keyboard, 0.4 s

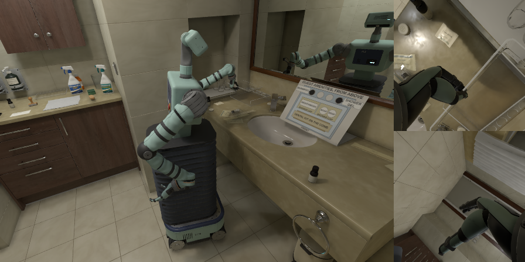R -275 841 789, -82 34 46, -43 18 -89, 81, tips 13 -10 103, 18 89 104, 3 90 105. L 318 547 1665, 75 52 41, 45 -86 25, 0, tips 13 -33 104, 17 -44 104, 5 -44 105. Base. Camera 1028, -3 50 87, 100 6 0

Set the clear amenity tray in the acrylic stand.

L> a2 f28 w8 e1
